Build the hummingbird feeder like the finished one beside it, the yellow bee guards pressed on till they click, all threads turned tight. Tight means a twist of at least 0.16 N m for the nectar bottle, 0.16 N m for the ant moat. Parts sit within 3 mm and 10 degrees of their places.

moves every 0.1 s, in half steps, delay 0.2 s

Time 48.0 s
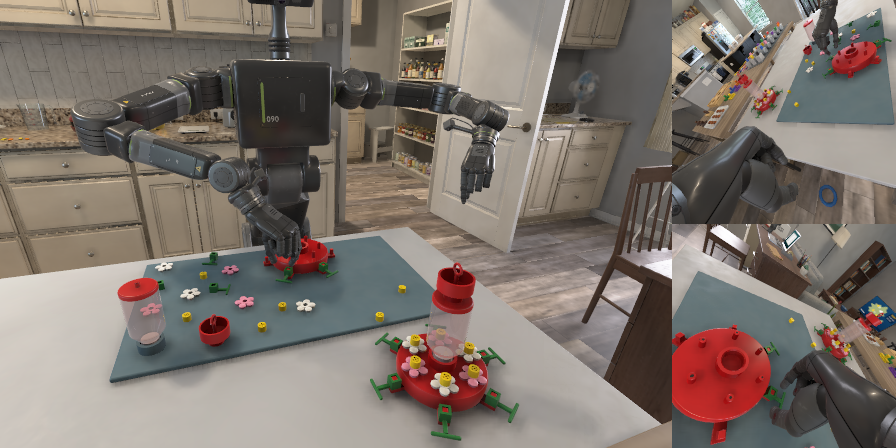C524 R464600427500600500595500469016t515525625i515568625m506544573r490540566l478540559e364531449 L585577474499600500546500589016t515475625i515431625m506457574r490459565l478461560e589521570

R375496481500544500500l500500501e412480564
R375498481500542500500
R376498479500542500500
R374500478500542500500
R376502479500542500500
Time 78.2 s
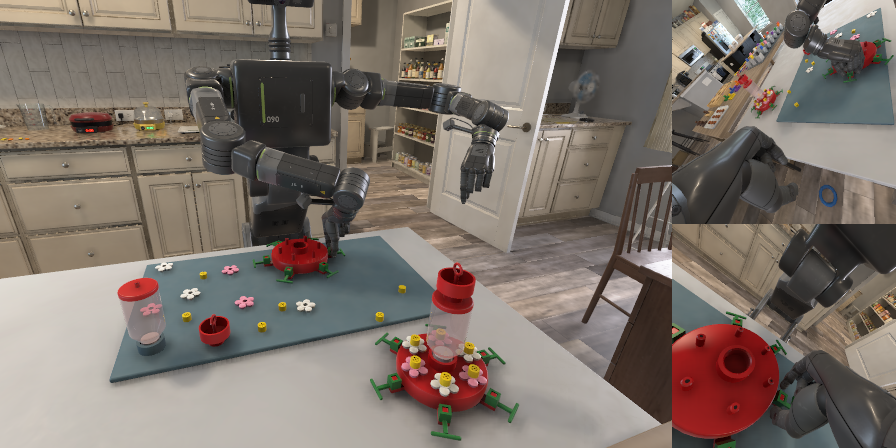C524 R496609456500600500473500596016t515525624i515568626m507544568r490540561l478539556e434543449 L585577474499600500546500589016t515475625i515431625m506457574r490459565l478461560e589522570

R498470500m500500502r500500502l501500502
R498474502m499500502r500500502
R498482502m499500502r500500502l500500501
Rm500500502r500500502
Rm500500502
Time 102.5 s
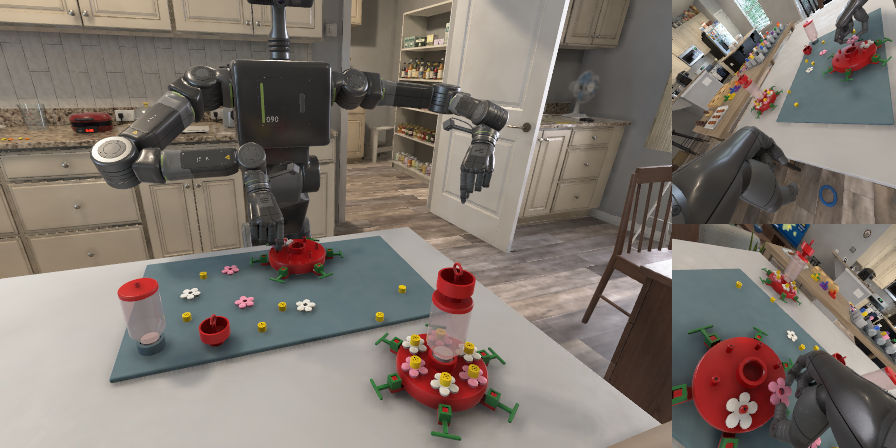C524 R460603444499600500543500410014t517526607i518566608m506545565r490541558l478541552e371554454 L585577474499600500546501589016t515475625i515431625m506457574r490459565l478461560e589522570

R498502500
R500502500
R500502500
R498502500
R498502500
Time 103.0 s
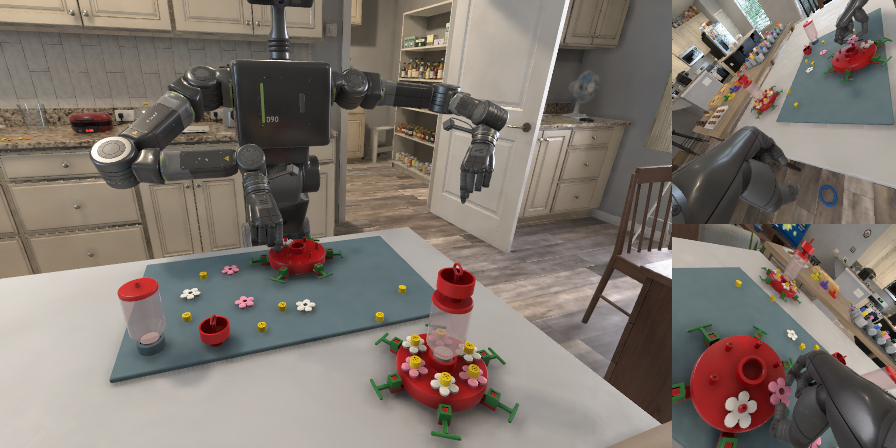C524 R460604444499600500543500410014t517526607i518566608m506545565r490541558l478541552e371554454 L585577474499600500546501589016t515475625i515431625m506457574r490459565l478461560e589522570

R498502500
R498504500
R498508500
R498512500
R498512500
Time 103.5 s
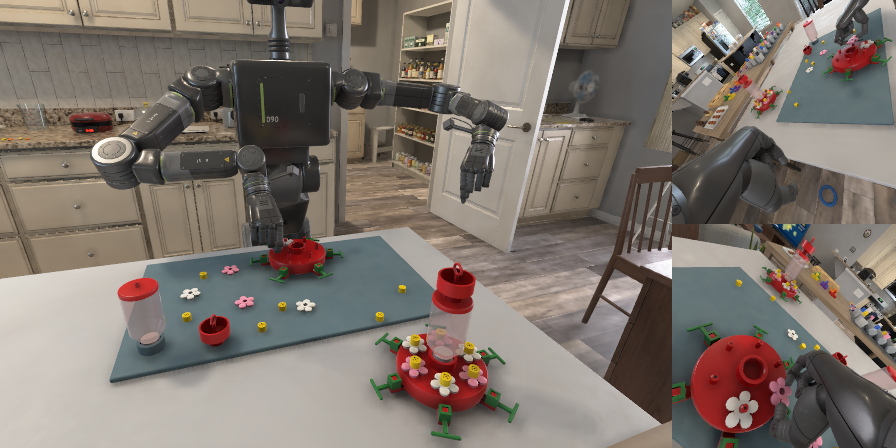C524 R460605444500600500543500410014t517526607i518566608m506545565r490541558l478541552e370555455 L585577474499600500546501589016t515475625i515431625m506457574r490459565l478461560e589522570

R498512500
R498512500
R498512500
R498510500
R498510500
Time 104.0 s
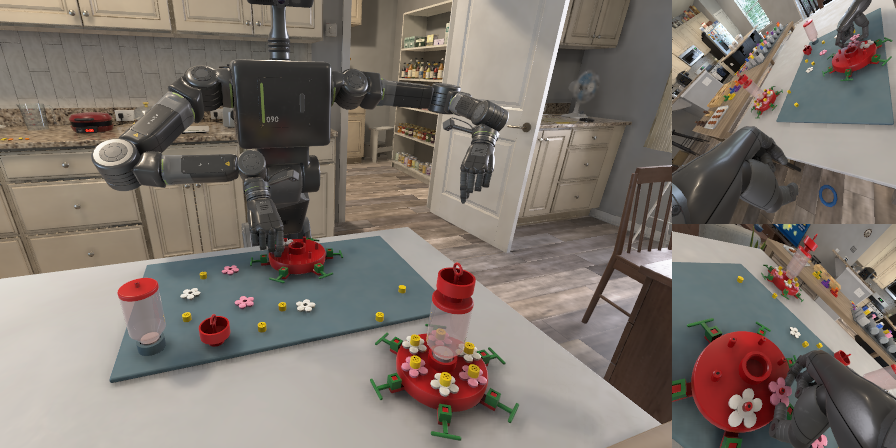C524 R460608444499600500543500410014t517526607i518566608m506545565r490541558l478541552e370556456 L585577474499600500546501589016t515475625i515431625m506457574r490459565l478461560e589522570

R498498500
hold
hold
hold
hold
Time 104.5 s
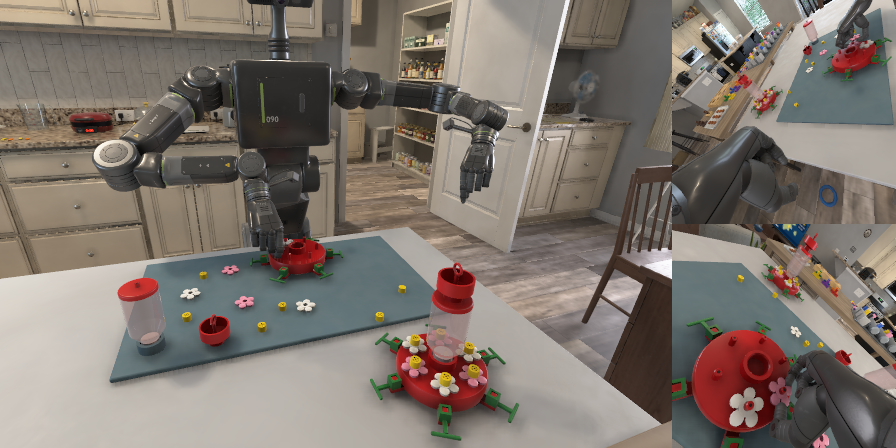C524 R460608444500600500543500410014t517526607i518566608m506545565r490541558l478541552e370556456 L585577474499600500546501589016t515475625i515431625m506457574r490459565l478461560e589522570

hold
hold
hold
hold
hold
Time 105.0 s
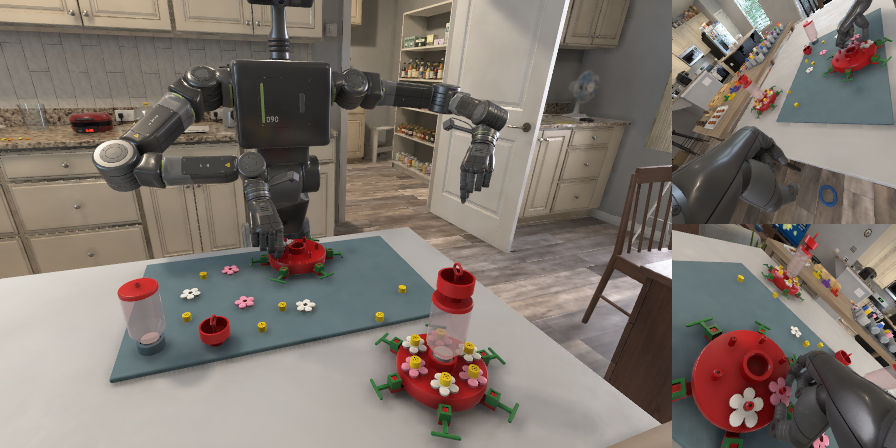C524 R460608444500600500543500410014t517526607i518566608m506545565r490541558l478541552e370556456 L585577474499600500546501589016t515475625i515431625m506457574r490459565l478461560e589522570

hold
hold
hold
hold
hold
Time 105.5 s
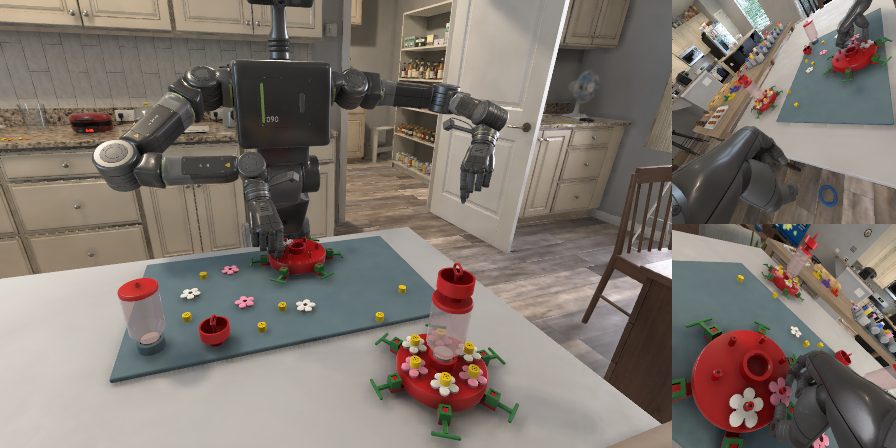C524 R460608444500600500543500410014t517526607i518566608m506545565r490541558l478541552e370556456 L585577474499600500546501589016t515475625i515431625m506457574r490459565l478461560e589522570

hold
hold
hold
hold
hold
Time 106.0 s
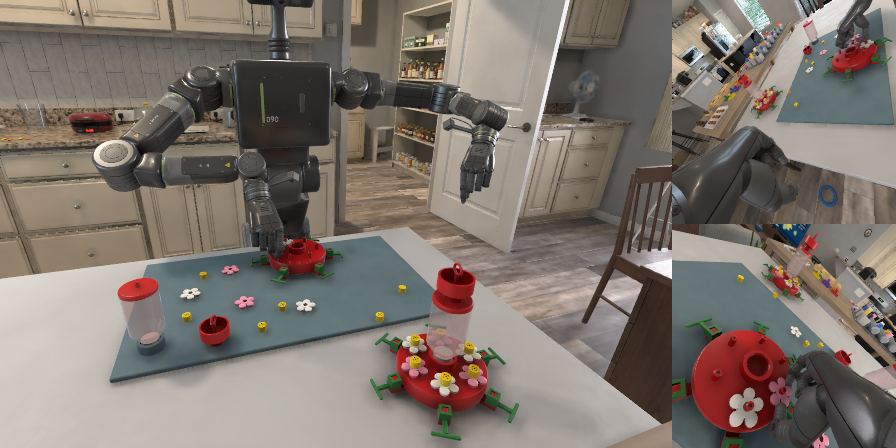C524 R460608444500600500543500410014t517526607i518566608m506545565r490541558l478541552e370556456 L585577474499600500546501589016t515475625i515431625m506457574r490459565l478461560e589522570

hold
hold
hold
hold
hold
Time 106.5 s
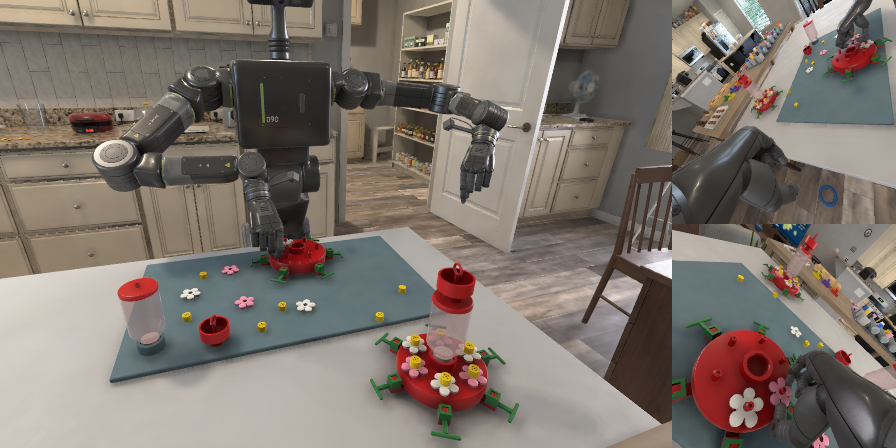C524 R460608444500600500543500410014t517526607i518566608m506545565r490541558l478541552e370556456 L585577474499600500546501589016t515475625i515431625m506457574r490459565l478461560e589522570

Rt500502499r500501500
Rt500501500i500498500
Rt500499500i500501500r500499500
Rr500499500
Rt500498500i500502500
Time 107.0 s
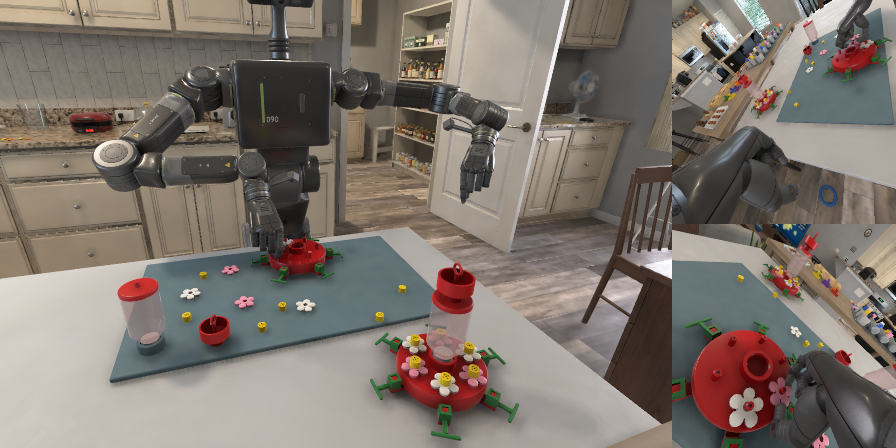C524 R460608444500600500543500410015t517526607i518566608m506545565r490542558l478541552e370556456 L585577474499600500546501589016t515475625i515431625m506457574r490459565l478461560e589522570

Rt500497500i500502500
Rt499495500i499504500
Rt499497500i499504500
Ri499504500
Rt500501500i500503500
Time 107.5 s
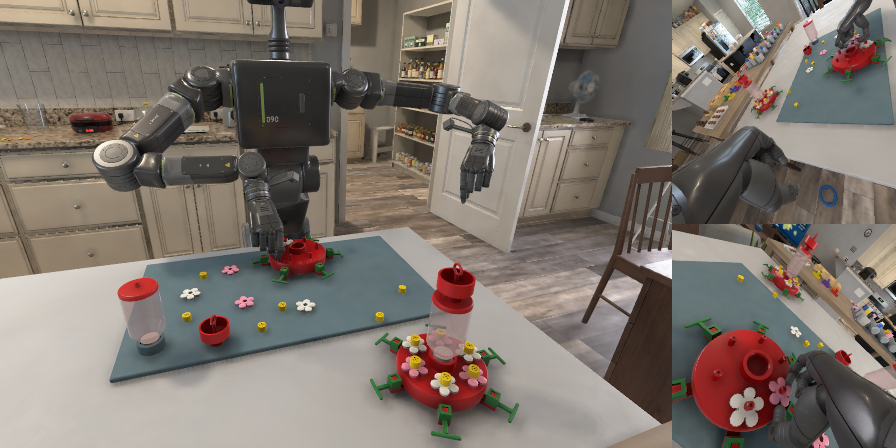C524 R460608444500600500543500410021t517521607i517570608m506545565r490541558l478541552e370556456 L585577474499600500546501589016t515475625i515431625m506457574r490459565l478461560e589522570

R498498500
R498482500
R496466498
R475460491498496500500i500499500m500499503r500500502l500499502
R446470481500490500500m500499505r500500504l500499504
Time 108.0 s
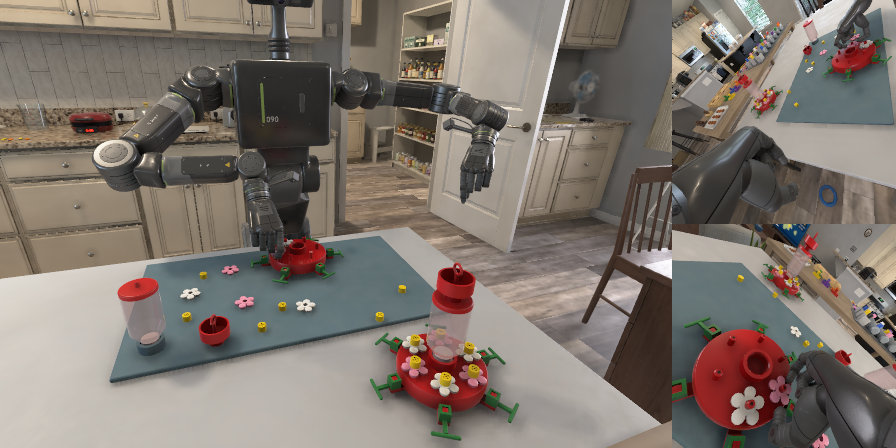C524 R460606444500600500543500410023t516522607i517573608m506545565r490541558l478541552e370555455 L585577474499600500546500589016t515475625i515431625m506457574r490459565l478461560e589522570

R419492472500486500500m500500506r500499503l500499503
R405510466500484498500m500500506r500500502
R411524471500484498500r500500502l500500502e410448547
R425530475500486498500r500500502e431456540
R452532484500490500500r500500502
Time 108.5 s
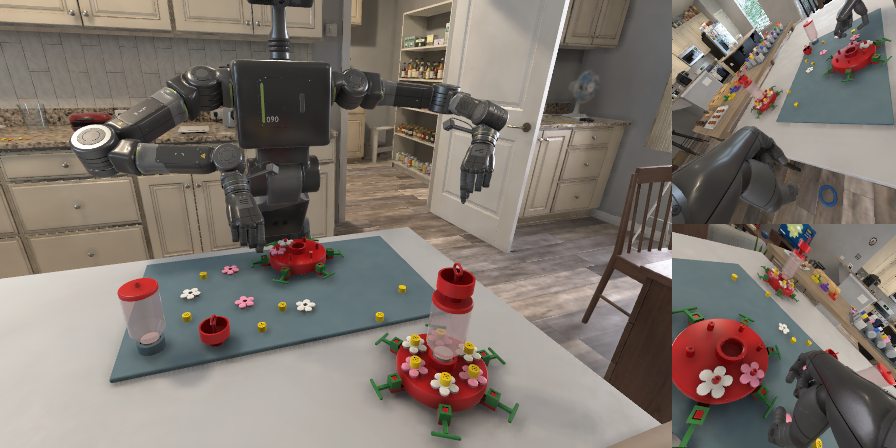C524 R445603439500600500552500414022t516522607i517572608m506544572r490541561l478540556e351544463 L584577474499600500546501589016t515475625i515431625m506457574r490459565l478461560e589522570

R473534491m500500501r500500502l501500502
R492522497r500500502
R498514498r500500502
Rl500500501
hold
